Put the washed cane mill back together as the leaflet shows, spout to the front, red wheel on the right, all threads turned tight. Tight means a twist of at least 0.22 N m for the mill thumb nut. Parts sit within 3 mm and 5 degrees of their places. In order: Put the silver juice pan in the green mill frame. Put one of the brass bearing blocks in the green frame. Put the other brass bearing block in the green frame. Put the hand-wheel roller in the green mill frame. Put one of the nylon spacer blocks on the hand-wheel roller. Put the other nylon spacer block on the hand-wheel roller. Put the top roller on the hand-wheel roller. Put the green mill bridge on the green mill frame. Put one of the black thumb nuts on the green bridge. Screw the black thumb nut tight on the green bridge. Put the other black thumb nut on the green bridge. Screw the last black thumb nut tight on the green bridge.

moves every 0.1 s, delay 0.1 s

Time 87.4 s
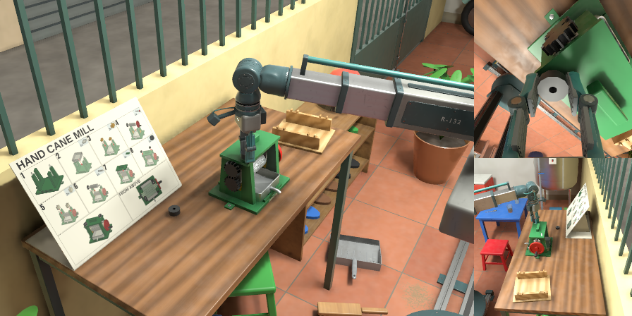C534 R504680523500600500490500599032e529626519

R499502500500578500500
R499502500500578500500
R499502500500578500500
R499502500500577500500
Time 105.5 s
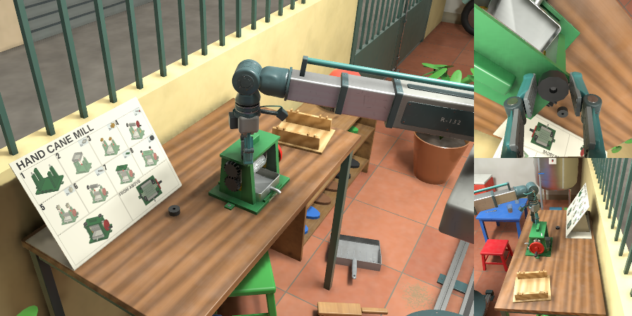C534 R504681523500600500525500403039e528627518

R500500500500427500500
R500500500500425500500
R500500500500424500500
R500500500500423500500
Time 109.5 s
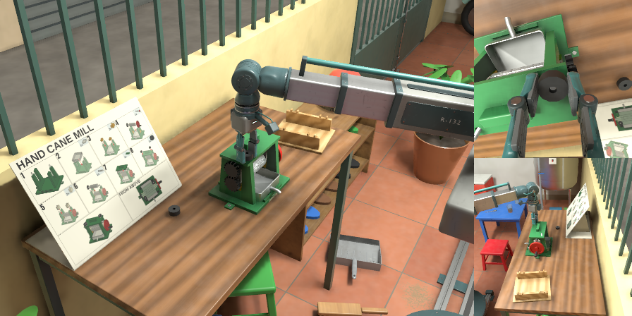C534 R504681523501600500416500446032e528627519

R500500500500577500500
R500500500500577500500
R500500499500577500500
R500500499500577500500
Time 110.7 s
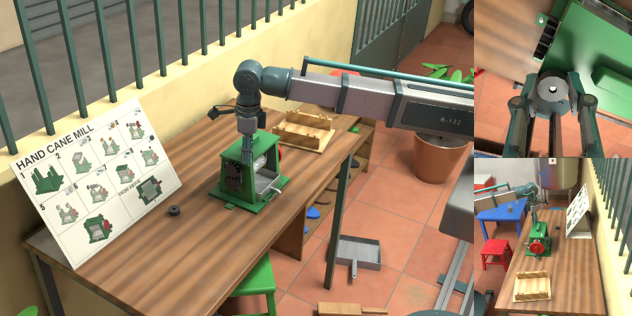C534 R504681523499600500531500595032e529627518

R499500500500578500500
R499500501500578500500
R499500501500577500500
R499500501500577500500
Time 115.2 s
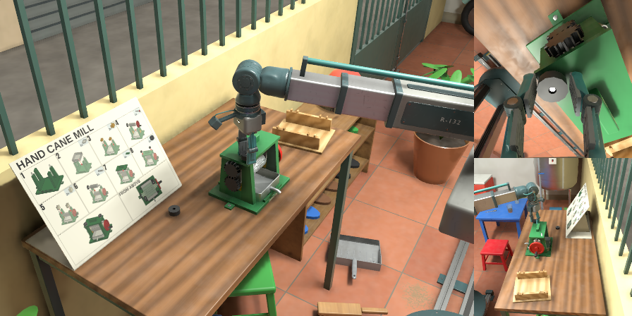C534 R504681523500600499455500589038e529627519

hold
hold
hold
hold
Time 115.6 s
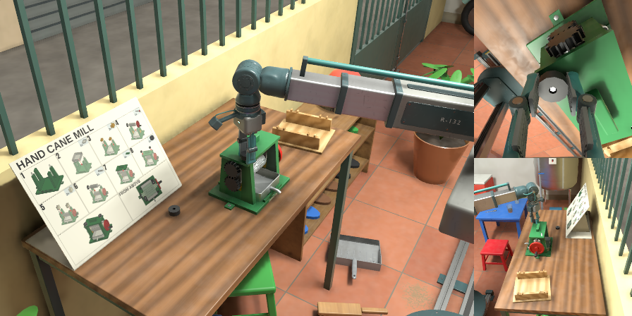C534 R504681523500600499454501589030e529627519

R500500500500504500500
R500500500500523500500
R500500500500545500500
R500500500500563500500
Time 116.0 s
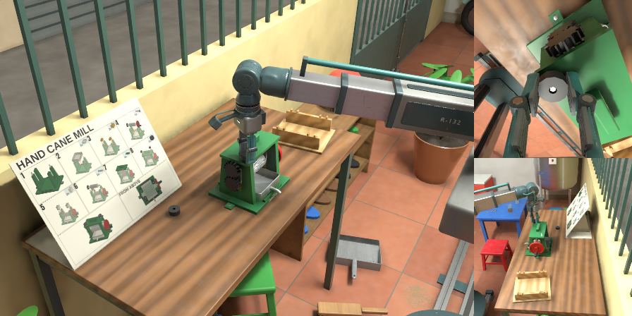C534 R504681523500600499464501593030e529627519

R500500500500572500500
R499500500500576500500
R499500500500577500500
R499500500500577500500
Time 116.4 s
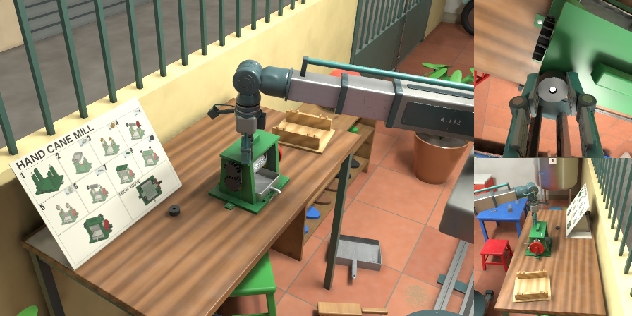C534 R504681523500600500538501593030e529627518

R499500500500577500500
R500500500500577500500
R500500500500576500500
R500500500500566500500
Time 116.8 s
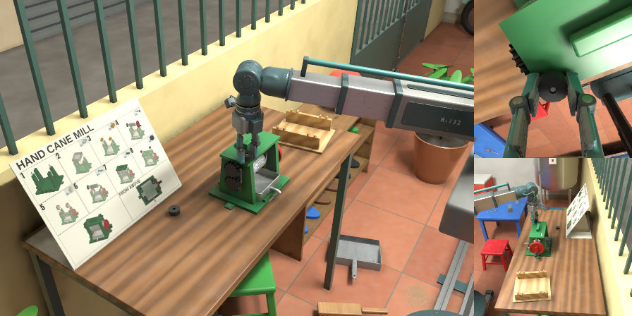C534 R504681523499600500593501536030e529627518

R500500500500554500500
R500500500500545500500
R500500500500540500500
R500500500500539500500
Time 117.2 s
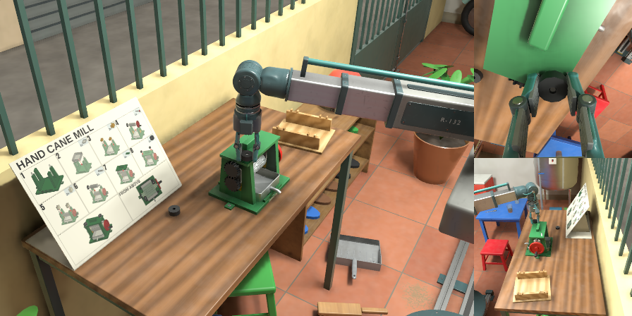C534 R504681523500600500597500477030e529627518

R500500500500538500500
R500500500500538500500
R500500500500536500500
R500500500500527500500
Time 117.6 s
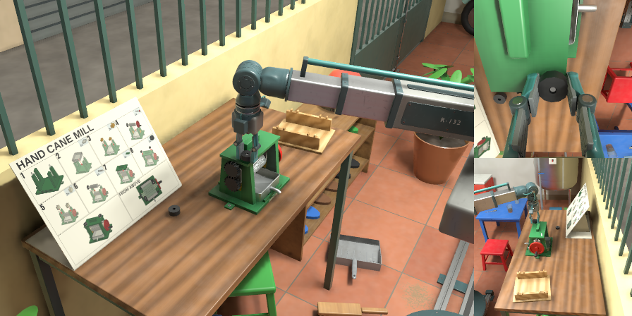C534 R504681523500600500581500442030e529627518

R500500501500517500500
hold
hold
hold
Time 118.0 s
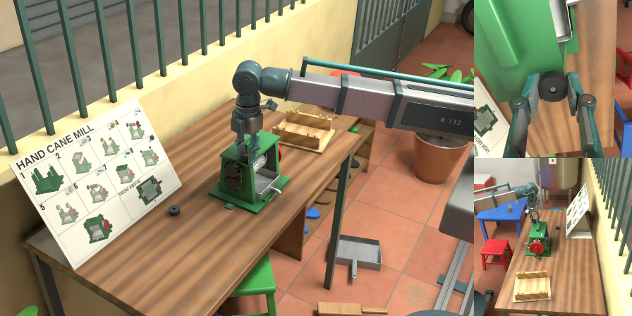C534 R504681523500600500570500429030e529627518

hold
R500500500500503500512
hold
hold
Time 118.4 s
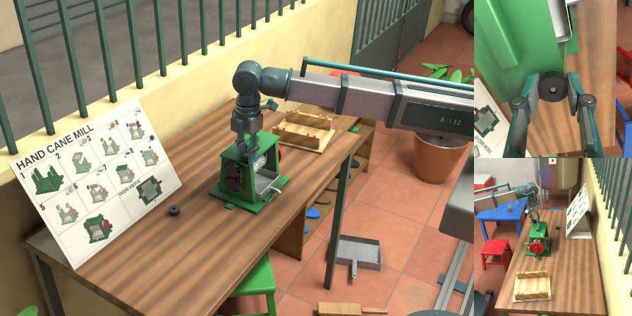C534 R504681523500600500569500428039e529627518

hold
R500498500
R500488500
R498477499500498500500
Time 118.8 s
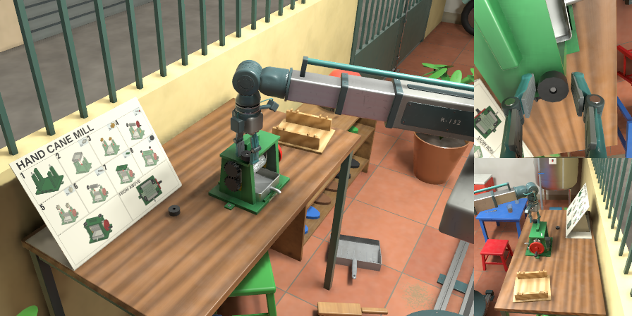C534 R504681523500600500568500427042e529627518

R487471496500492500500
R475473492500485500503
R461486487500479500500
R452501484500476500503
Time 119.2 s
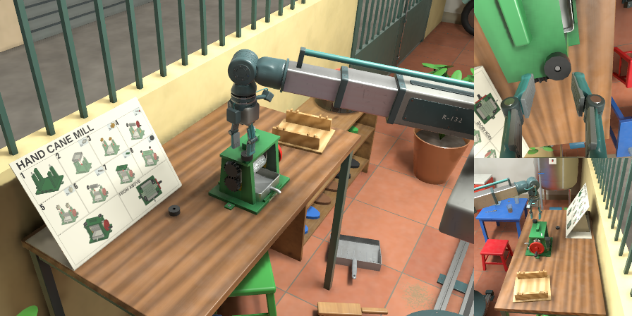C534 R498673521500600501576501436045e523619517

R448514483500475500500
R447522483500475500500
R448526483500475500500
R449529483500475500500
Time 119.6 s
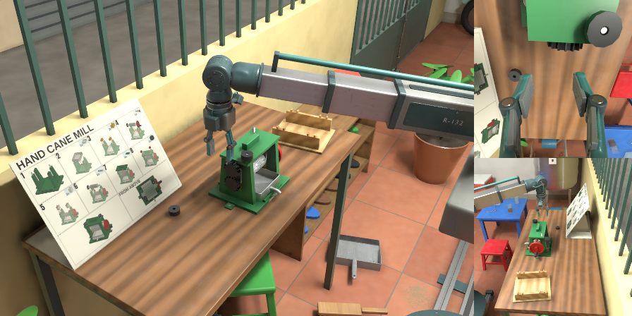C534 R482678516500600501591500458046e507624513

R450532483500475500503
R451533484500475500504
R453536485499475500500
R455538485499476500500
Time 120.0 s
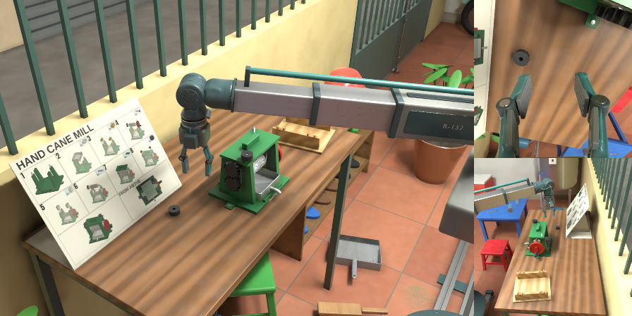C534 R467688511500600501599500484050e491632509

R460541486499476500500
R466542488500477501500
R476539492500481501500
R485532495500485501500
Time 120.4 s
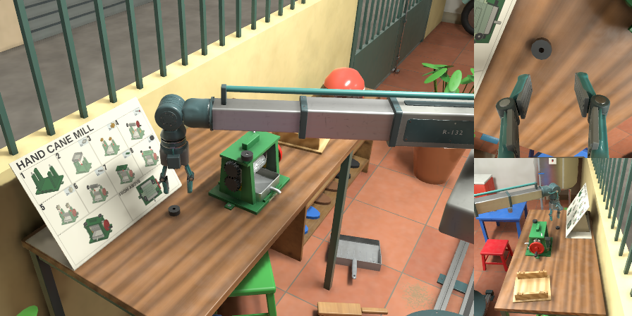C534 R455701507500600500600500509050e480643506

R493521498500491500500
R497511499500495500500
R499504500
hold
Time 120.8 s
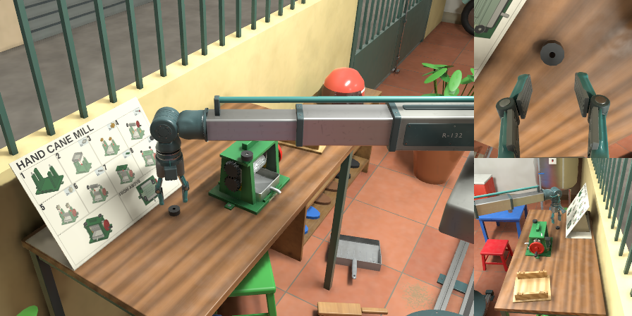C534 R453706507500600500599500517050e478648505

hold
R499508505
R498517509500499500500
R498527513
R498533512
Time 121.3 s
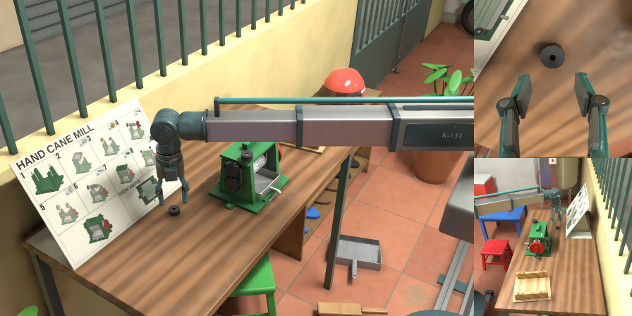C534 R453709508500600500598500517050e478652507

R499531509
R499527505
R500518502
hold
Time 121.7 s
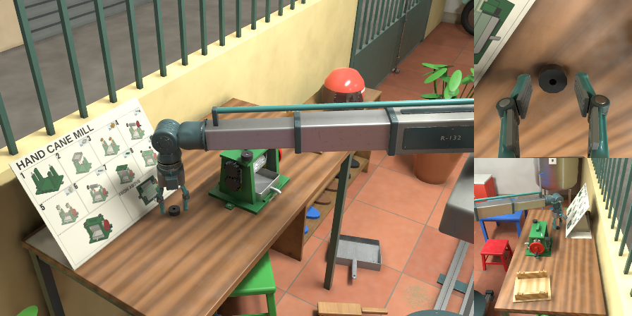C534 R453718511500600500598500518050e477659509

hold
hold
hold
hold
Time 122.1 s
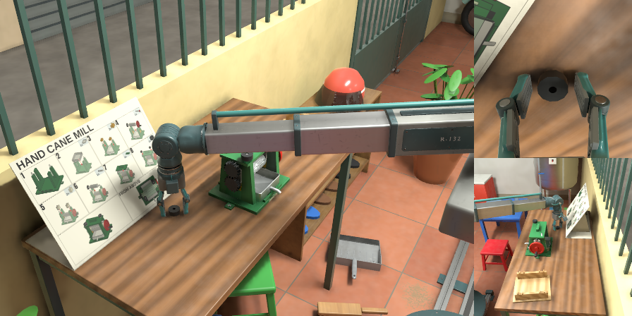C534 R453720511500600500598500518050e478660509

R500500500500500500471
hold
hold
hold
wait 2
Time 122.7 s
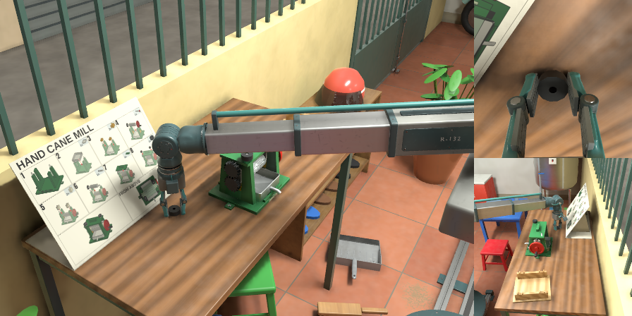C534 R453720511500600500598500518032e478660509

hold
hold
R500494500
R500482500
R501469501500496500500
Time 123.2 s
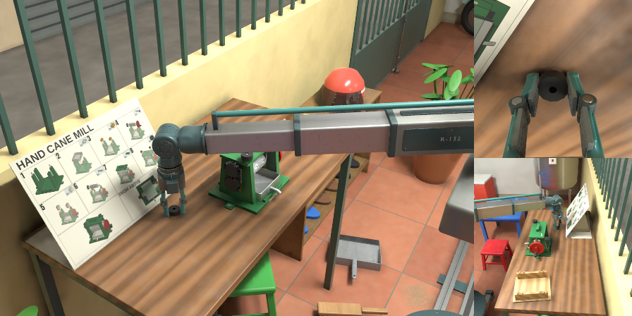C534 R453719511500600500598500518031e478659509

R502460502500489500500
R506457505500482500500
R510457509500477500500
R515458513500475500500
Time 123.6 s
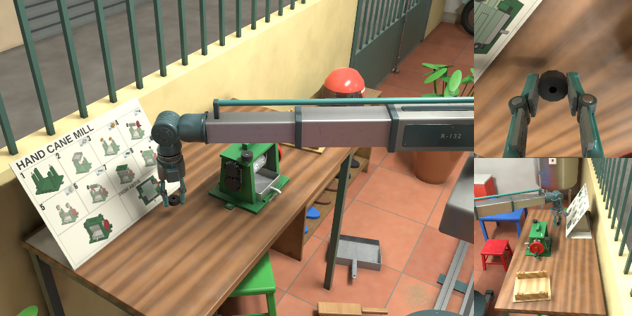C534 R454707512500600500596500529031e479648510

R520461517500474500500
R523464520500474500500
R526468523500474500500
R528471525500475500500
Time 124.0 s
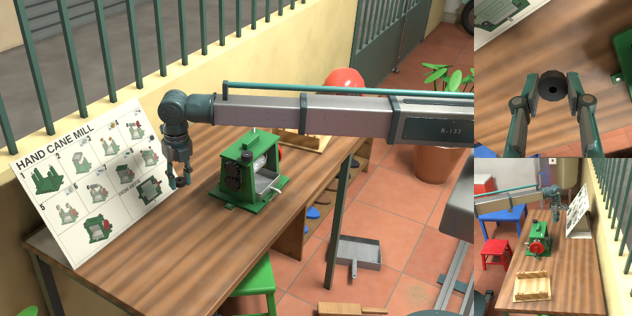C534 R460695517500600500584500554031e486638515

R530474526500475499500
R531476527500475499500
R531478528500475500500
R532480528500474500500
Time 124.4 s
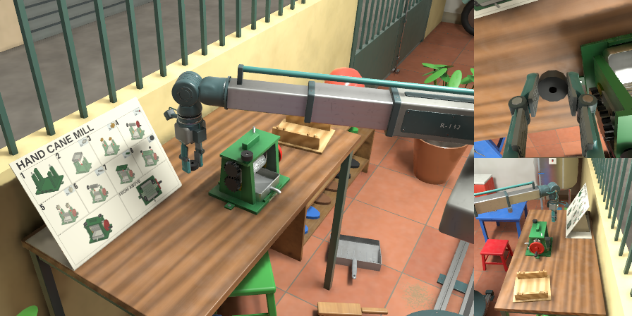C534 R469687525500600500566500575031e495631522

R533482529500474500500
R533482530501474500500
R533482530501475500500
R534483530501475500500
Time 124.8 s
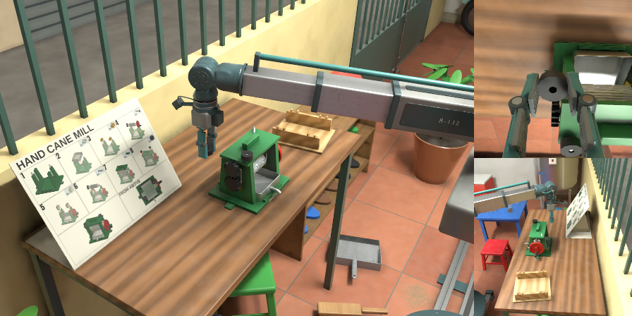C534 R479681534500600500543500590031e505626530

R534483529500475500500
R534483530500474500500
R533483529500474499500
R534484530500474499500
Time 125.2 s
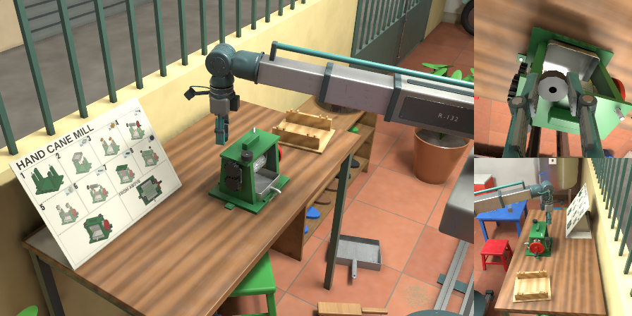C534 R490676543499600500517500599031e515621537

R534485530500475499500
R534486531500475500500
R535488530500475500500
R533493529501476500500
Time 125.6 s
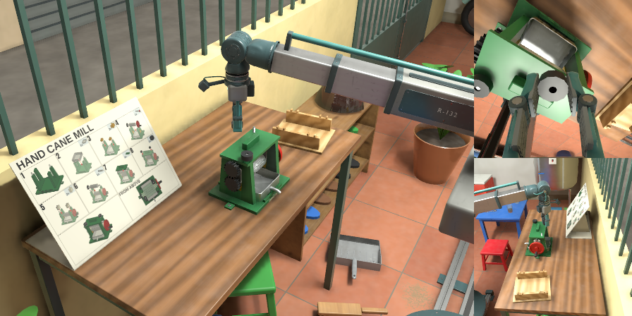C534 R500671552500600500490500599031e525618545

R530499526501478500500
R523507520501482500500
R514515512500488500500
R506517506500493500500
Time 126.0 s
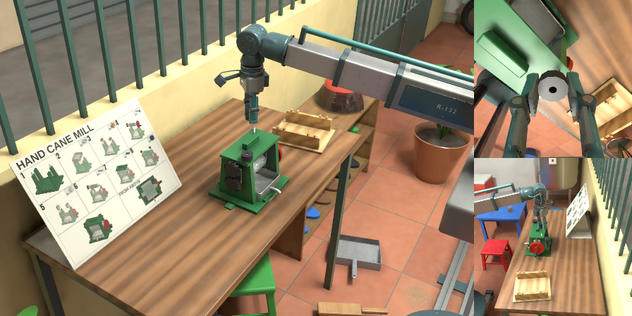C534 R509671560500600500467500594031e533619551

R502513502
hold
hold
hold
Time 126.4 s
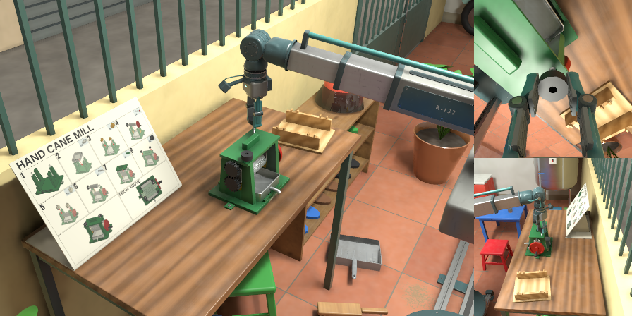C534 R510675561500600500463500593031e533621551

hold
R500506500
R500511500499500499500
R500516500
R499516500499504499500
